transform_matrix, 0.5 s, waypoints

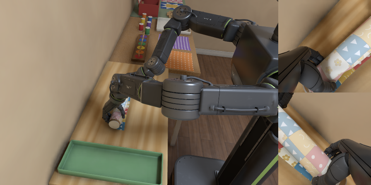R 575 -107 31, 22 0 -98, 97 8 22, 54, tips 13 6 105, 18 73 106, 3 72 106, -11 73 103, -23 73 92. L 578 79 30, -36 1 -93, -93 5 36, 43, tips 13 -11 104, 18 -67 105, 3 -66 105, -11 -66 103, -23 -64 92. Base. Camera 444 664 661, 6 -77 -63, -99 -14 7
right matrix: -0.077 0.973 0.217 0.575 0.997 0.079 0.000 -0.107 -0.017 0.216 -0.976 0.031; gripper: 0.054; thumb: 0.013 0.006 0.105; index: 0.018 0.073 0.106; middle: 0.003 0.072 0.106; ring: -0.011 0.073 0.103; little: -0.023 0.073 0.092
left matrix: -0.050 -0.932 -0.360 0.578 -0.999 0.051 0.009 0.079 0.010 0.360 -0.933 0.030; gripper: 0.043; thumb: 0.013 -0.011 0.104; index: 0.018 -0.067 0.105; middle: 0.003 -0.066 0.105; ring: -0.011 -0.066 0.103; little: -0.023 -0.064 0.092
base: 0.000 0.000 0.000

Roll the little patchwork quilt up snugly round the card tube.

right matrix: -0.071 0.922 -0.380 0.579 0.997 0.074 -0.007 -0.107 0.022 -0.379 -0.925 0.031; gripper: 0.044; thumb: 0.013 0.013 0.105; index: 0.018 0.067 0.106; middle: 0.003 0.065 0.106; ring: -0.011 0.066 0.103; little: -0.023 0.065 0.092
left matrix: -0.050 -0.926 0.374 0.574 -0.998 0.057 0.009 0.079 -0.030 -0.372 -0.928 0.031; gripper: 0.029; thumb: 0.013 -0.024 0.103; index: 0.018 -0.061 0.104; middle: 0.003 -0.062 0.105; ring: -0.011 -0.064 0.102; little: -0.024 -0.064 0.092
